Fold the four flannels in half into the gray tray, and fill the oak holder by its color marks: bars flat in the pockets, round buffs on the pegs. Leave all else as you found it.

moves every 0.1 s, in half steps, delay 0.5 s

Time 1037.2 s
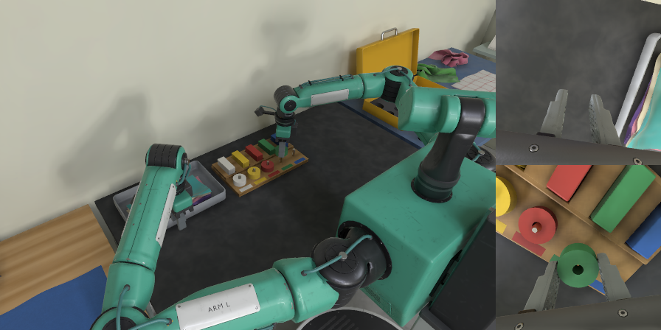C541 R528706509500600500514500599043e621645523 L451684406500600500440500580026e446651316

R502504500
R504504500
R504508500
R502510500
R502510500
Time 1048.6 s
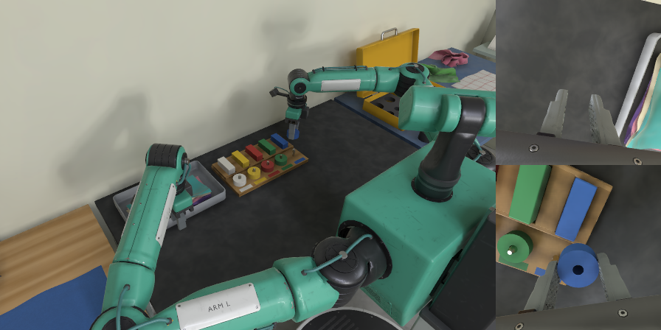C541 R540702527500600500531500595043e634643525 L451684406500600500440500580026e446650315

R504506486
hold
hold
hold
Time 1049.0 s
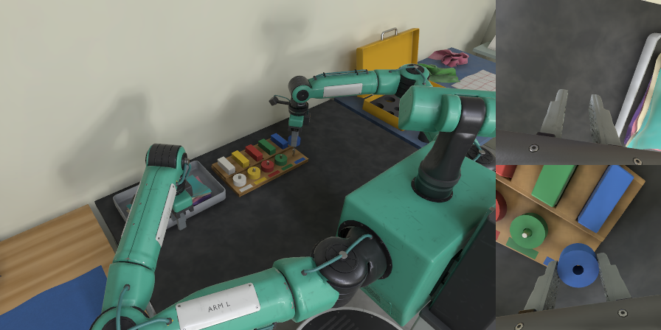C541 R541705520500600500518500598043e634645525 L451684406500600500440500580026e446650315

R500500500
R500502500
R502506500
R502506500
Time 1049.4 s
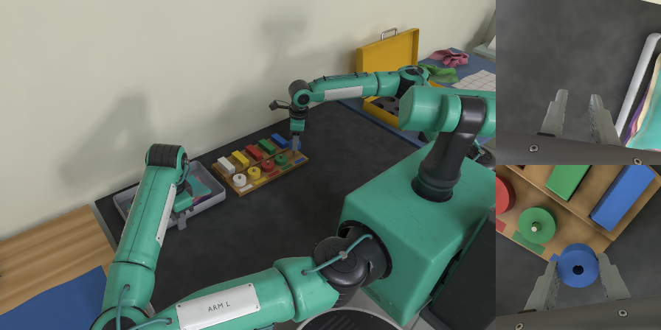C541 R541706518500600500515500599043e634645525 L451684406500600500440500580026e446650315

R502506500
R502508500
R502510500
R502510500
R504512498
